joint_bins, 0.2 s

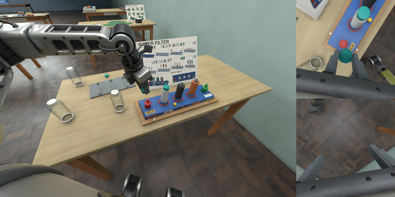R joints 139 90 -120 112 -83 107 -72, 328 -430 229, 1 0 -100, 100 9 1, 110. L joints 101 46 -96 116 -92 74 34, 437 124 180, 24 -18 -95, -59 -80 0, 30. Torso joints 350. Base. Head 15 46. Camera 116 21 465, 67 18 -72, 26 -97 0

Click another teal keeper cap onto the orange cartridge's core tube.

128 129 129 129 128 129 128 255 128 128 128 129 128 128 128 41 128 148 127 115 128 128
